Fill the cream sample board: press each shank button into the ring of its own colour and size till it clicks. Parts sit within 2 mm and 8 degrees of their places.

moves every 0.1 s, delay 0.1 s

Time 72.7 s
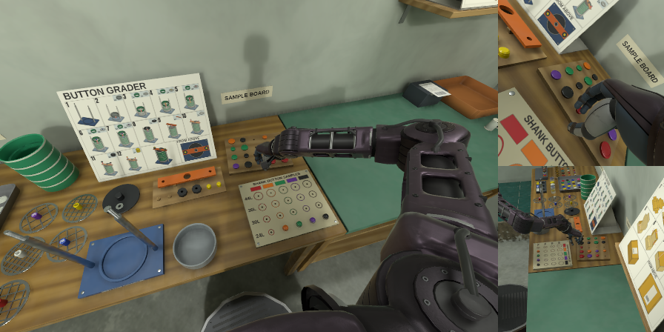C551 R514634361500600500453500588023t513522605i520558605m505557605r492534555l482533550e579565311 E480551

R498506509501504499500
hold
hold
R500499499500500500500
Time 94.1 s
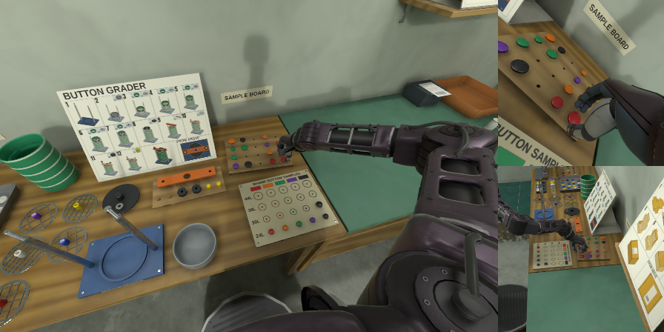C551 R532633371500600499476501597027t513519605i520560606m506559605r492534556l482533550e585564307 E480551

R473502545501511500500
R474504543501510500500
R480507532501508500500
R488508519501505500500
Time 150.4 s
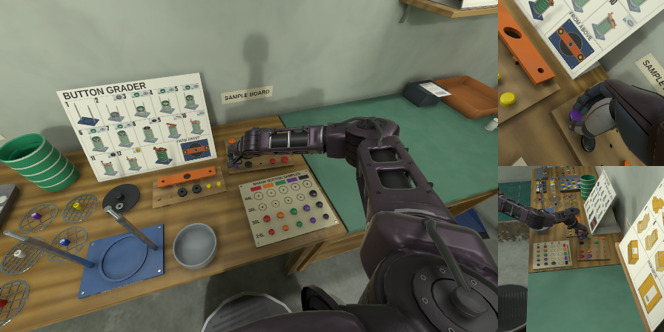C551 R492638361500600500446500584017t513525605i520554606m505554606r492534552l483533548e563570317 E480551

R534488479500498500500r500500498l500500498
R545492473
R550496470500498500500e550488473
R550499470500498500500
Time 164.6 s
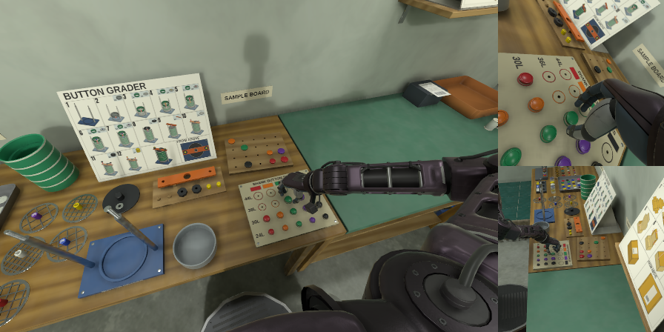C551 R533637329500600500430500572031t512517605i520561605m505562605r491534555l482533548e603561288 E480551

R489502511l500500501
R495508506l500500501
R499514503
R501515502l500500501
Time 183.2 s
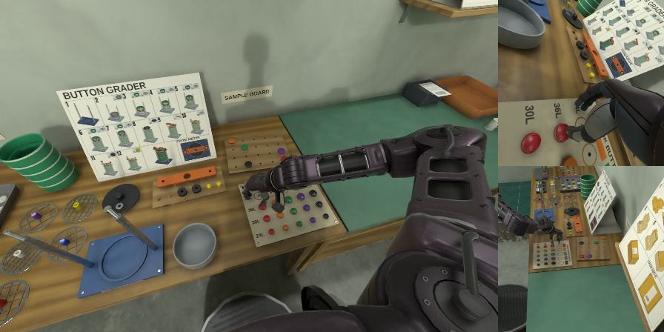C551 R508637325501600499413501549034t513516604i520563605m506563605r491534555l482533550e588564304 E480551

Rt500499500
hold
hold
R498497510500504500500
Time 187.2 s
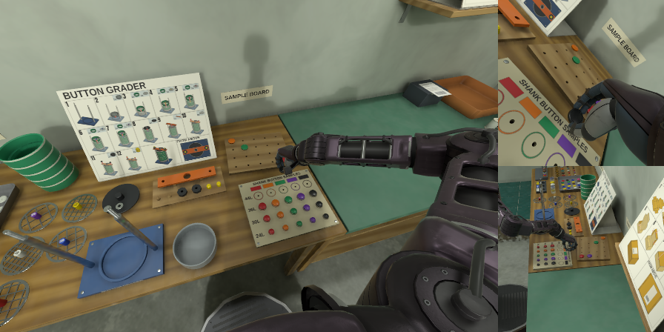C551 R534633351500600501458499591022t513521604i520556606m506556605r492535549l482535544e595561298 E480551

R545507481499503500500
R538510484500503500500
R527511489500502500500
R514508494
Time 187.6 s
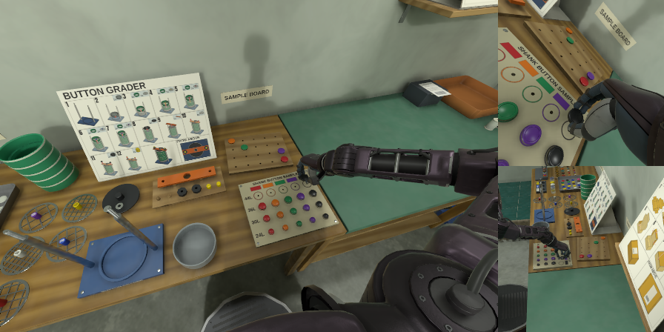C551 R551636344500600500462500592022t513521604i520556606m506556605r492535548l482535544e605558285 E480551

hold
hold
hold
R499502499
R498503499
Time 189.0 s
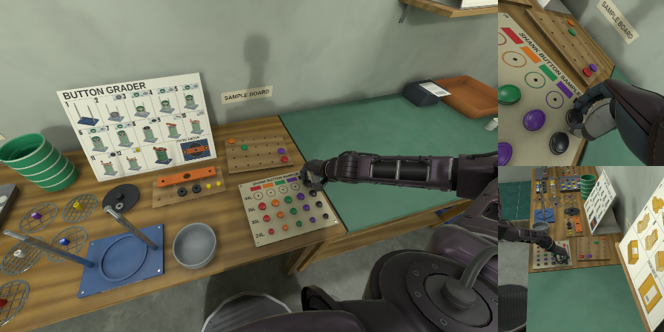C551 R553640343500600500462500592022t512521604i520556606m506556605r492535548l482535544e605559285 E480551

Rt500498500i500502500m500502500
Rt500496500i500505500m500505500
Rt500495500i500508500m500507500r500500502l500500501
Ri500506500r500500503l500498502
Rt500498500i500503500m500503500r500500503l500499502
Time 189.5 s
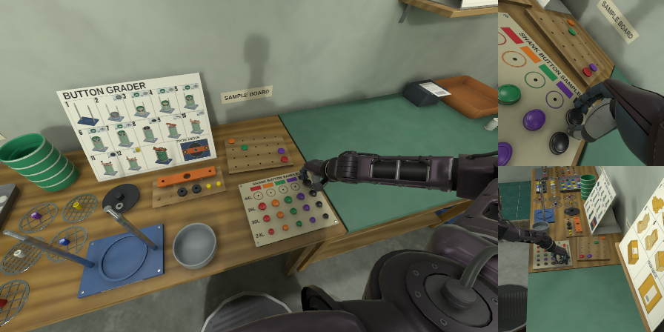C551 R553640343500600500462500592033t512516604i520562606m506562605r492535549l482535544e605559285 E480551

R499499499r500500503l501498503
R499496499
R499491499l501499503
R498490505r500500502
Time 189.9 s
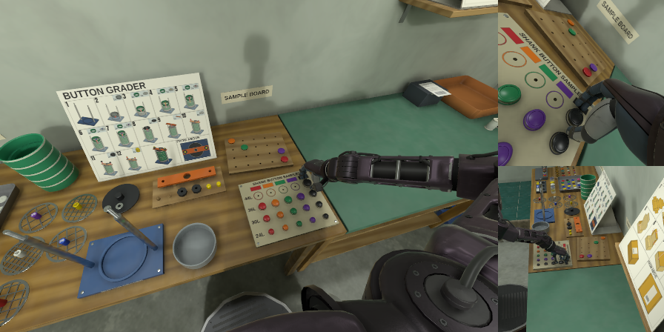C551 R553639343500600500462500592035t512515604i520564606m506563605r492535553l482533548e605559285 E480551

R495492515
R493497519l500500501
R494502515r500499501
R497508507
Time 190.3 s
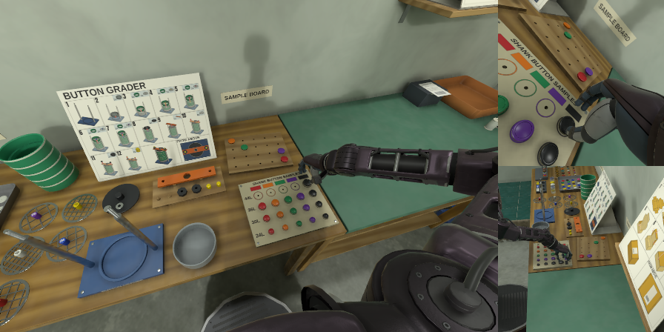C551 R551637348500600500462500592035t512515604i520564606m506563605r492535554l482532549e604559287 E480551

R500513503
R501515500
Rt501502500
R501507500t502503501
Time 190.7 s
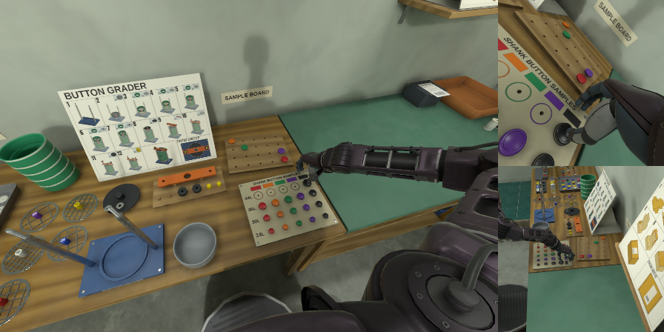C551 R551639351500600500462500592037t511513604i520564606m506563605r492534555l482532550e602561291 E480551

R501495500
R501489500501501500500
R499489499
hold
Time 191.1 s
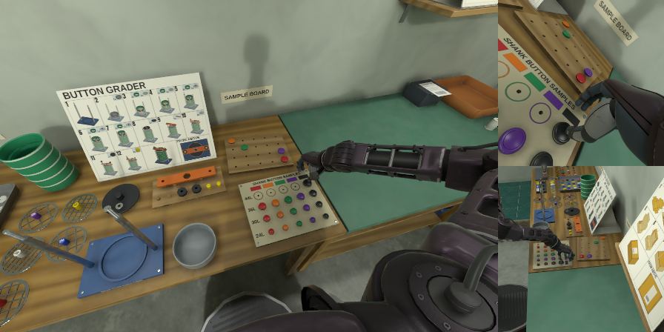C551 R551637349500600499462501592035t513516605i520564606m506563605r492534555l482532550e603560288 E480551

Rt500499500
hold
R499500502500501500500
R495497509500507500500
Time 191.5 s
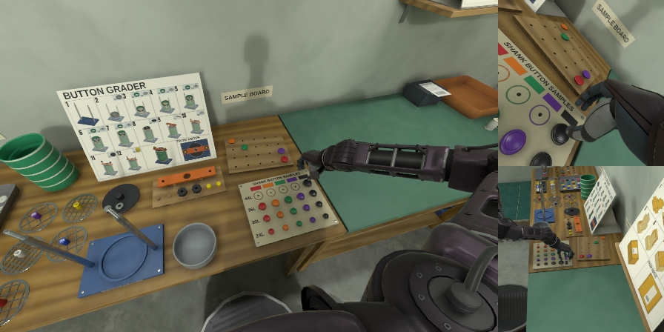C551 R551635349500600500462500593035t513516605i520564606m506563605r492534555l482532550e603559288 E480551

R488494519500515500500
R482493529500519500500e479505527
R479495536500520500500e473506532
R477496540501521500500e467507535
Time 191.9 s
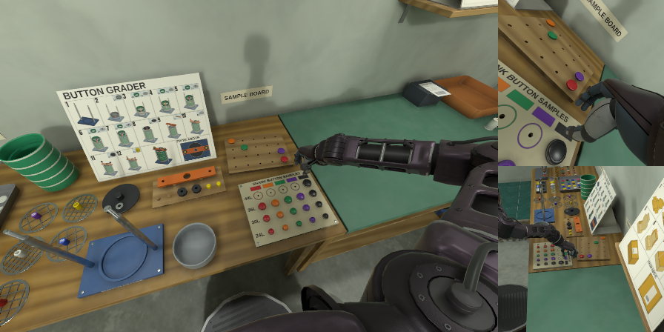C551 R546634358500600500481500598035t513515605i520564606m506563605r492534555l482532550e596561297 E480551

R477499540501521499500i500499500e464508534
R477501540501521499500
R479504538500520500500
R483507528500516500500
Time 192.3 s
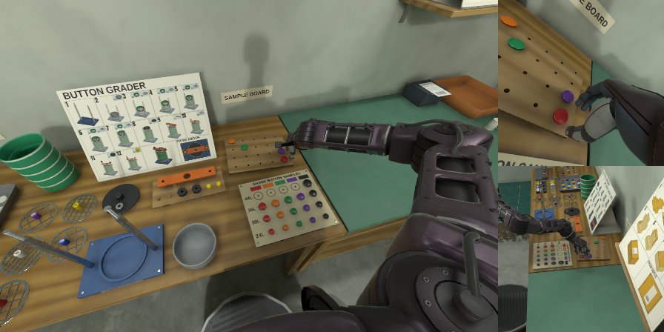C551 R538634374500600500509500600035t513515605i520563606m506563605r492534555l482532550e581565309 E480551

R489508517501512500500
R495505507501507499500
R498501502
hold
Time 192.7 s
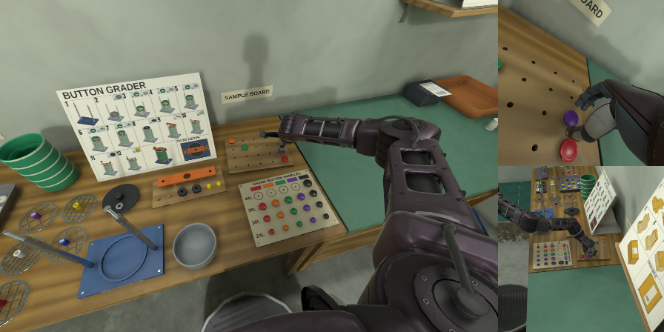C551 R534636380500600500523500597035t513515605i520563606m506563605r492534555l482532550e575567313 E480551

hold
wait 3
R500499498
hold
hold
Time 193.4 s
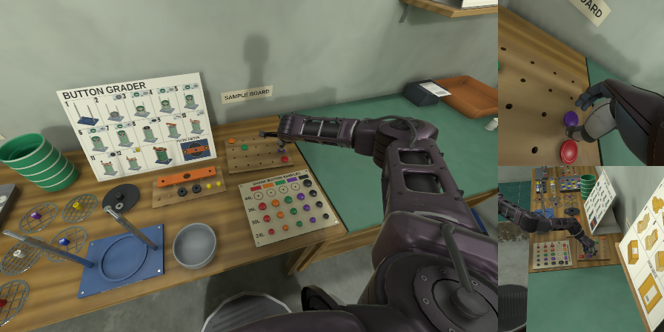C551 R534636380500600500523500597035t513515605i520563606m506563605r492534555l482532550e575567313 E480551

hold
R500507499t500505500i500493500m500495501
R500513498m500495501
R500512498t500505500i500493500m500495500
Rt500505500i500493500m500494500
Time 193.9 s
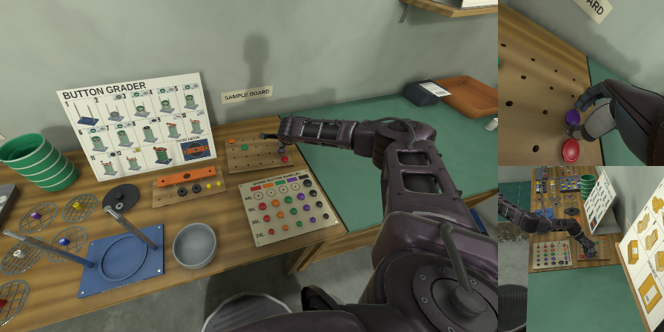C551 R535639380501600500523500597028t513518605i520558606m506560606r492534555l482532550e574568313 E480551

Rt500501500i500498500m500494500
Rm500494499
Rt500503499i500495499m500498499
Rt500509498i499493498m499497498r500500499
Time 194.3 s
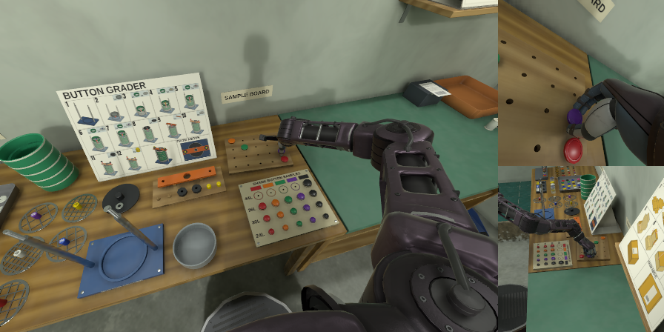C551 R535640380500600501523499597024t513519605i520556606m506555606r492534555l482532550e574569313 E480551

Rt501511497i499492498r500500498l500500498
R499498498t501511498i499493498
R499492498t501510498m500497499r500500498l501500498
R500487495500496500500r500500498l501501498
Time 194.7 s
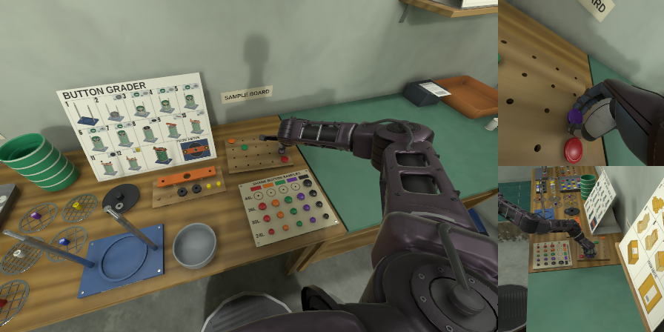C551 R535639380500600500523500597022t512520604i521555606m505555605r492534553l482532548e574569313 E480551

R501483489500490500500r500500498
R504485478500484500500
R506488467500481500500r500500498l500500498e533486480
R508492459500480500500
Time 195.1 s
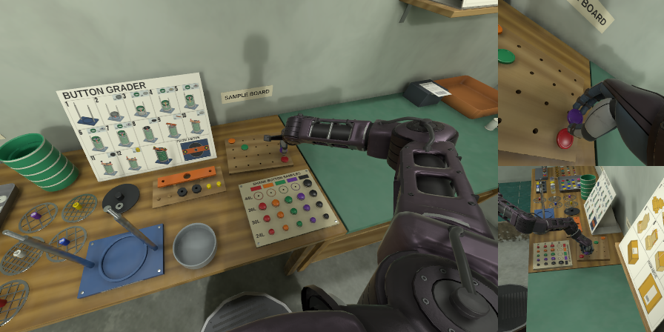C551 R536634375501600500509500600022t512520604i521555606m505555605r492534551l483533546e580566310 E480551

R508495456500479501500
R508499455499479500500r500501498l500501499
R508500456499479500500
R508503456499479500500
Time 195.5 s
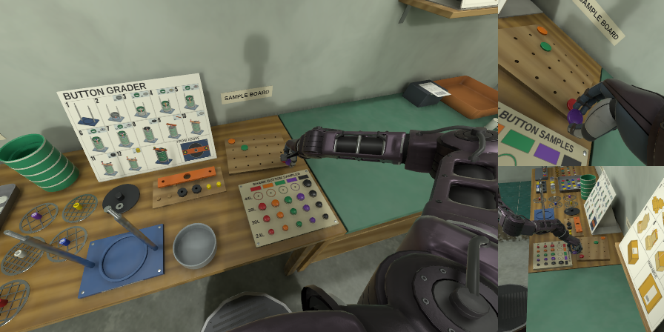C551 R539633358500600501481499598022t512520604i521555606m505555605r492535549l482534545e593562300 E480551

R509507456499480500500
R507510462500481500500
R505511473500483500500
R502509485500488500500
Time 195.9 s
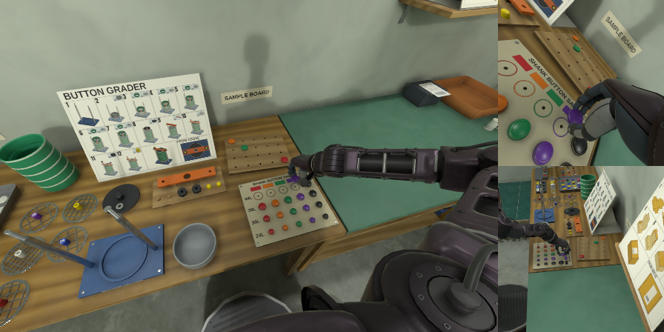C551 R542636343500600501456499590022t512520604i521555606m505555605r492535549l482534544e602560290 E480551

hold
R499501498499498500500
Rt503509498
hold
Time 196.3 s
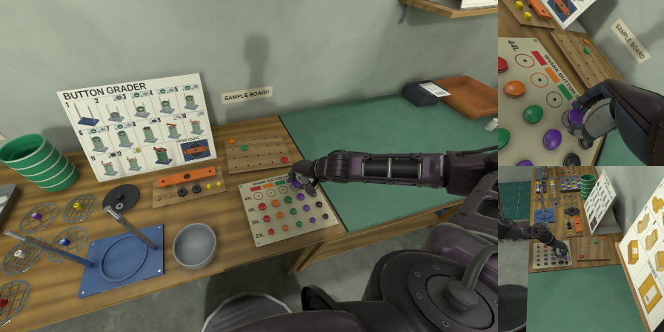C551 R542637340500600500449500586022t512520604i521555606m505555605r492535549l482534544e603560288 E480551

hold
hold
hold
R499500500t501507499m500498500
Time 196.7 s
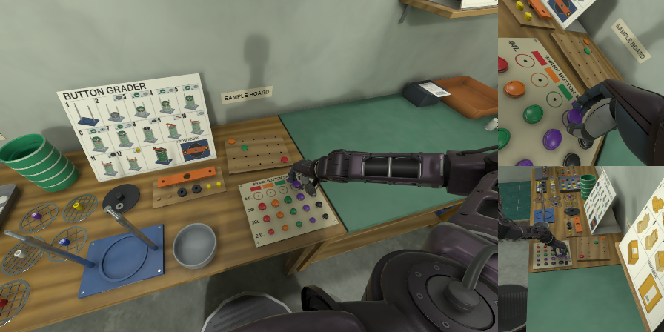C551 R542637340500600500449500586022t513520605i521555606m505555605r492535549l482534544e603560288 E480551

Rt500507499r499500501
Rl500500501
R499500500t501508498
hold
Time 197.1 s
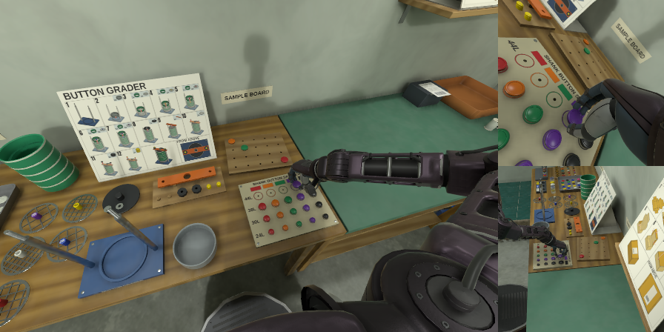C551 R542637340500600500449500586022t513519605i521554606m505555606r491535550l482534545e603560288 E480551

hold
R499500500
R498501501
R498502501
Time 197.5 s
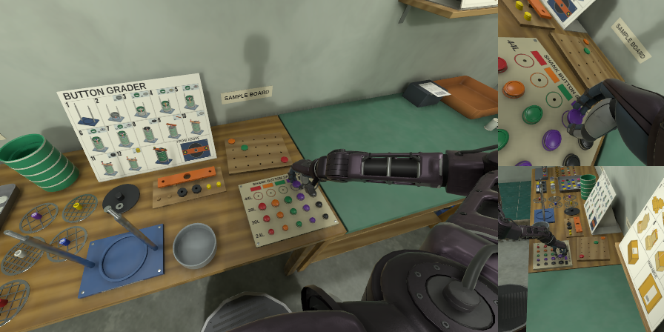C551 R542638341500600500449500586022t513519604i521554606m505555606r491535550l482534545e603560288 E480551

R499502500
R499503499
R499504499
R499505500
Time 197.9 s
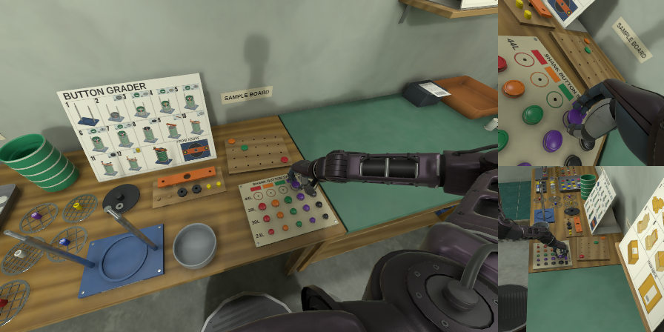C551 R542639341500600500449500586022t513519604i521554606m505555606r491535550l482534545e603561289 E480551

R500505500
hold
R499501499
hold
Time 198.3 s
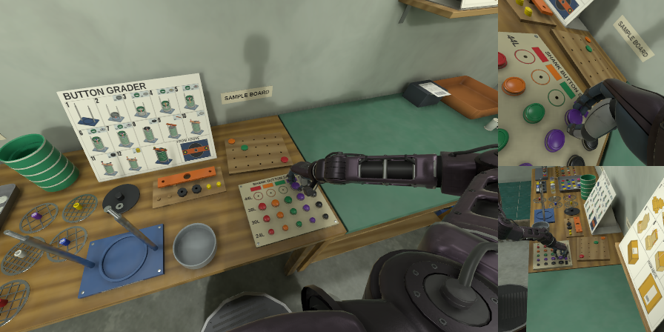C551 R542640341500600500449500586022t513519604i521554606m505555606r491535550l482534545e602561289 E480551

hold
Rt501504500i499497500m500499500
Rt500501500i500499500m500499500
Rt500498500i500502500m500502500
Rt500496500i500504500m500505500
Rt500494499i500510499m500510499r500500501l500500501
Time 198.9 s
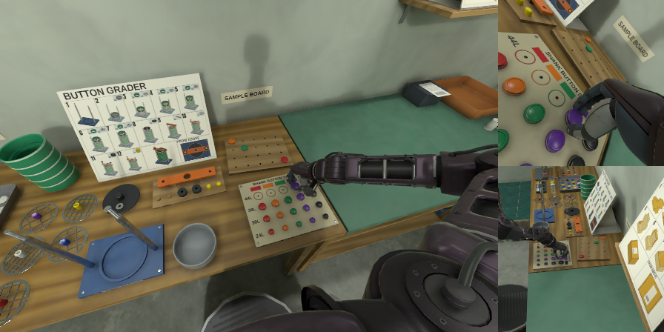C551 R542640341500600500449500586025t513518605i521555606m505555606r491535550l482534545e602561289 E480551

Rt500495500m500508500
Rt500499500i500505500m500504500r500500503
Rt500502500i499501500l500500501
R499497500l500500501
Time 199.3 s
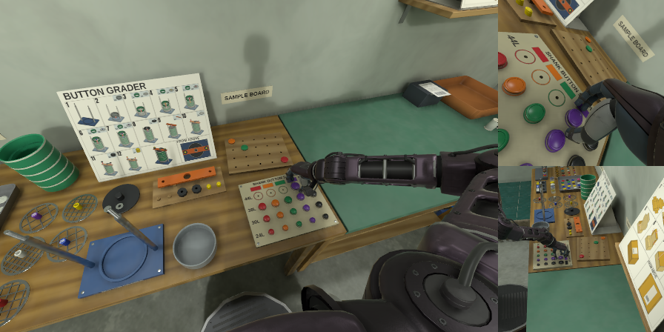C551 R542640341500600500449500586038t512513604i521564605m505564606r491535551l482534546e602561289 E480551

R499492500r500500502l500500501
R497490504l500500501
R493492513l500500501
R491497516l500500501
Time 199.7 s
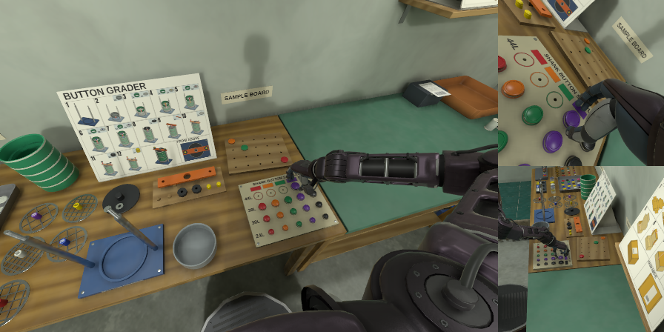C551 R541638342500600500449500586035t513515604i520563605m505563606r491535554l481534547e602561290 E480551

R493502513r500499501
R497508506l501500501
R499513503
R500515500r500499501
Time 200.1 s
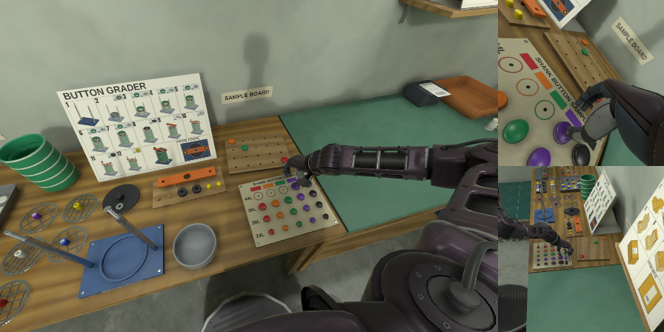C551 R539638347500600500449500586036t513514604i520563605m505563606r491534555l481534548e599562293 E480551

R501514500l500499501
R502507500t501503501
R501495500t502503502
R500489499
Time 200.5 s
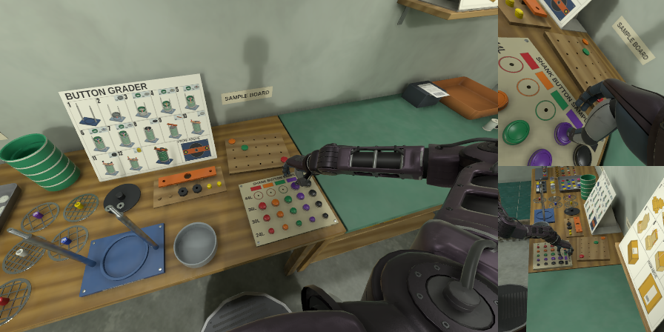C551 R539639347501600499448501586036t511515603i520563605m505563606r491533556l482533549e599562295 E480551

R499489499l501500501
Rt500499500
Rt500499499
hold
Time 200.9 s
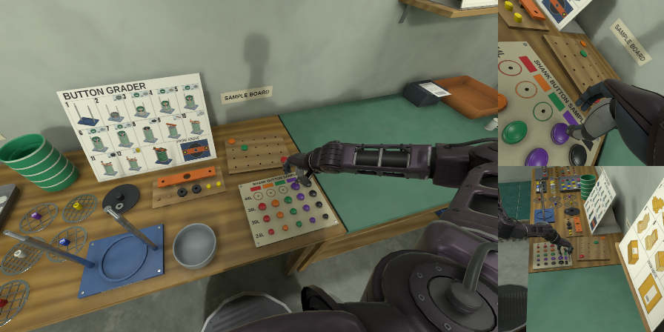C551 R539636346500600500449500586034t513516605i520563605m505563606r491533556l482533550e600561292 E480551

R498500501
R491497507500502500500e494497509
R483495515500504500500
R474493524501505500500
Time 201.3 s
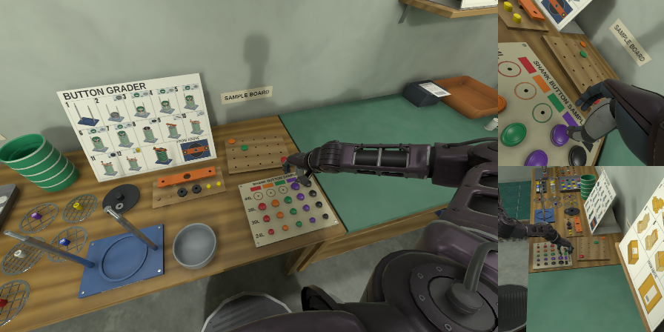C551 R537635348500600500450500587035t513516604i520563605m505563606r491533556l482533550e598560295 E480551

R467495529500506500500
R464496533500507500500
R463498534500508500500
R463499534501508500500
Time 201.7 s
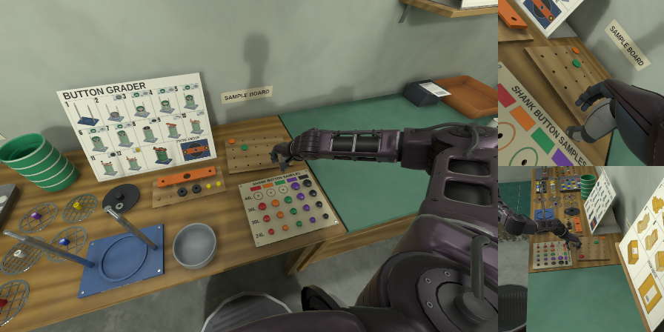C551 R527633358500600500456500590035t513516604i520563605m505563606r491533556l482533550e590562304 E480551

R463500533501508500500
R464499533501508500500e457504524
R464500533500508500500
R463501533501508500500
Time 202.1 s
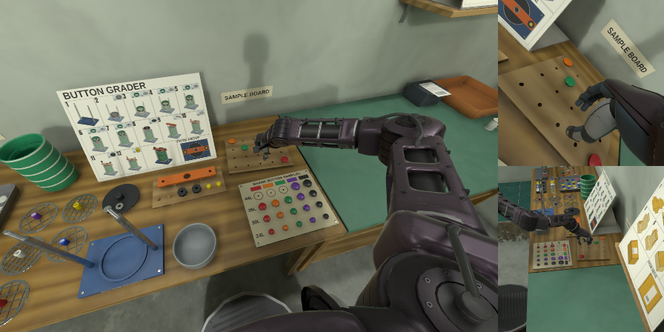C551 R511633373500600500468500595035t513516604i520563605m505563606r491533556l482533550e569565316 E480551

R465504531501507500500
R474506523501505499500
R484508514501503500500
R493505506501502500500
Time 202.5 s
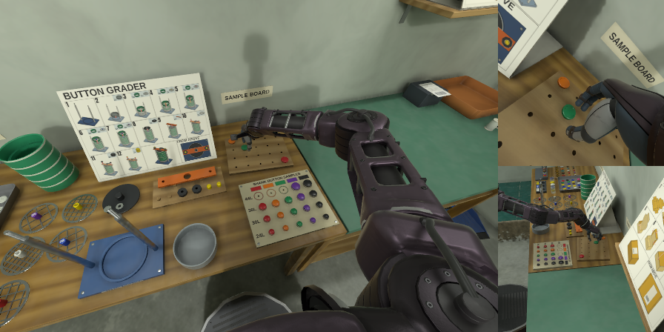C551 R500635384500600500476500597035t513516604i520563605m505563606r491533556l482533550e554569320 E480551

R498502501
hold
hold
hold
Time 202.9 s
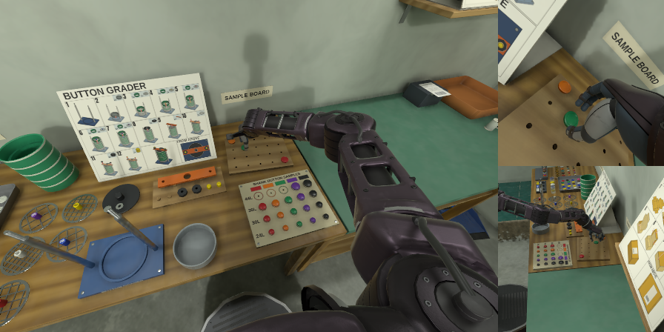C551 R499637385500600500477500597035t513516604i520563605m505563606r491533556l482533550e552569321 E480551

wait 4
R500506498t500505500i500495500m500494500
R500513498
R500512498i500495500m500494500
Rt500504500i500494500m500494500
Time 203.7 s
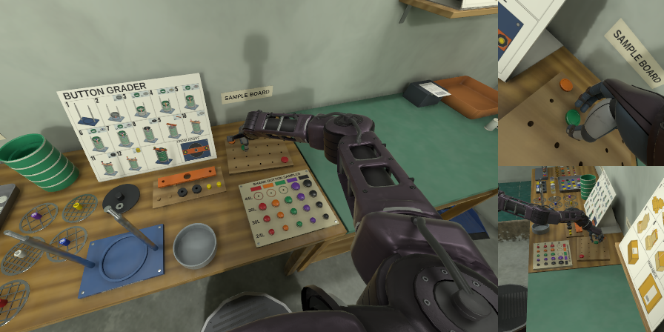C551 R499639385500600500477500597028t513519604i520560606m505559606r491533556l482533550e552571320 E480551

Ri500495500m500494500
Rt500499500i500496500
Rt500504499i500498499m500498499
Rt501509498i500497499m500497498r500500498l500500498
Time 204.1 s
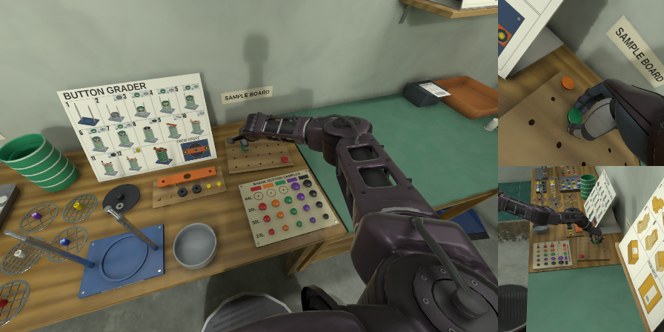C551 R499640385500600501477499597023t513519605i520556606m505555606r491533556l482533550e552571320 E480551

Rm500498499
R500498498i500497499m500497499r500500497
R499492498i499496499l501500498
R501486496500499500500r500500498
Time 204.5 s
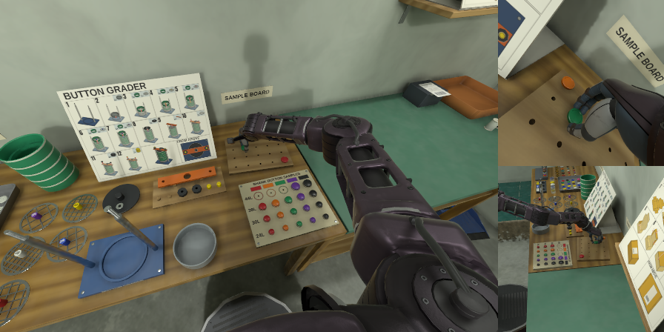C551 R499640385500600500477500597022t513521604i520556605m505555605r491533554l482533548e552571320 E480551

R505483490500498500500
R513485480500495500500r500500498l500500498e527486497
R522488468500492500500
R528492460500489500500
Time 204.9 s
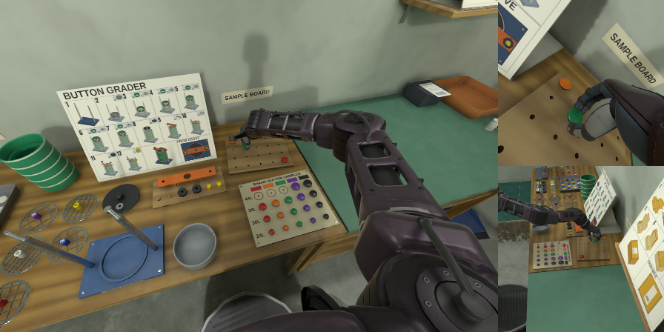C551 R501635381500600500474500597022t513521604i520556605m505555606r492533552l482533547e558568320 E480551

R531496455499488500500r500501498l500501498
R530499454499488500500
R530500455499489500500
R530500455500489500500
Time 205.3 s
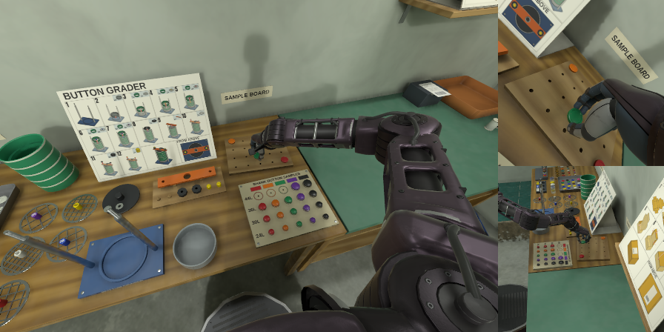C551 R514633363500600500458499591022t513521604i520556605m505555606r492534549l482534544e581564310 E480551

R530500455500488500500r500501499
R530502455500488499500
R530507455499488499500
R525510462499490500500
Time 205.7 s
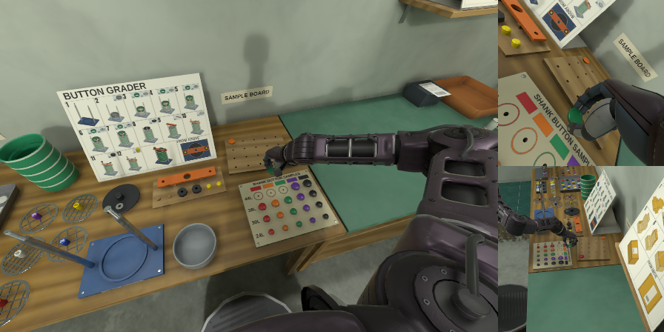C551 R524633349500600501447499584022t513521604i520556605m505555606r492535549l482534544e592563301 E480551

R517511474499493500500
R508508487
R502505494
R500502498
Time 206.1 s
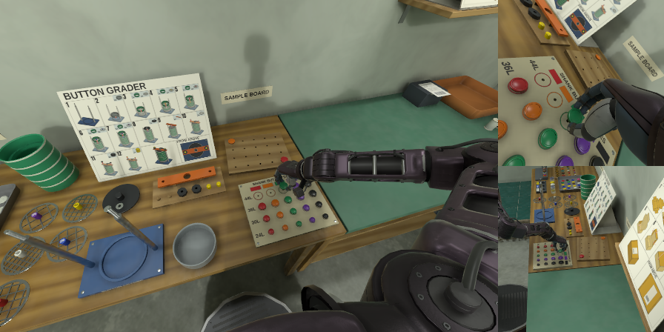C551 R532637337500600500438500579022t513521604i520556605m505555606r492535548l482534544e600562293 E480551

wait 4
R499500500
hold
R499500500
hold
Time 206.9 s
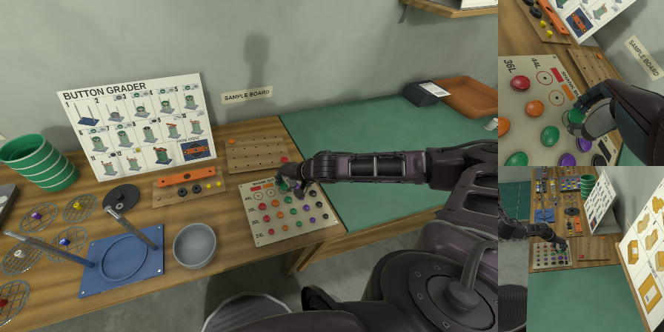C551 R532637337500600500438500579022t513521604i520556605m505555606r492535548l482534544e600562293 E480551

hold
R499501500
R499503500
R499504500
R499505500
R499505500e498499503
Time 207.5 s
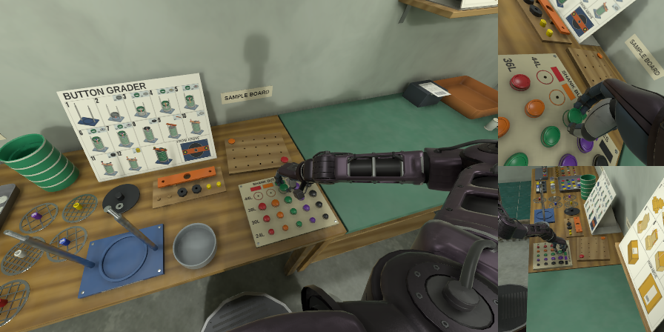C551 R532639338500600500438500579022t513521604i520556605m505555606r492535548l482534544e599563293 E480551

R499505500
hold
R499501499
hold
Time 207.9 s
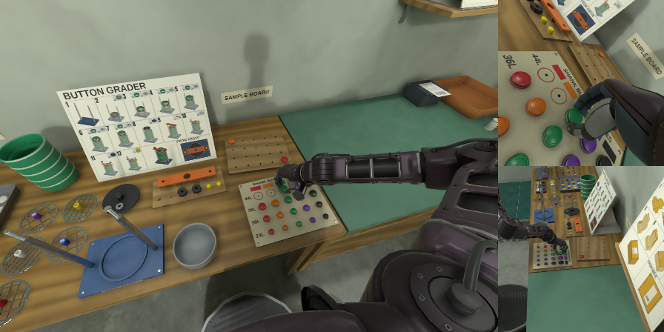C551 R532640338500600500438500579022t513521604i520556605m505555605r492535548l482534544e598562294 E480551

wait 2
Rt500504499i500498499m500498499
Rt499500500i500499500m500499500
Rt500498500i500502500m500502500
Rt500496500i500505500m500505500
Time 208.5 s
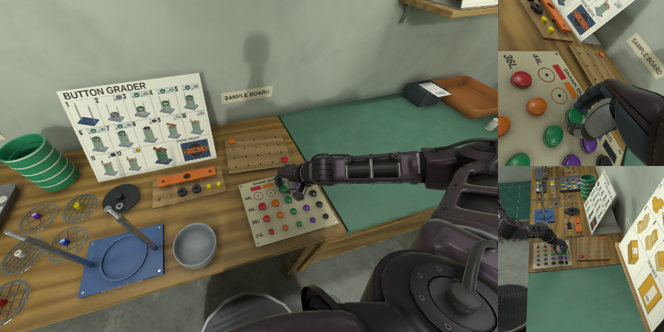C551 R532640338500600500438500579023t513520604i520556605m505555605r492535548l482534544e598562294 E480551

Rt500495500i500507500m500509500r500500502l500500501
Rm500507500r500498503
Rt500499500i500503500m500504500r500499505l500499504
hold
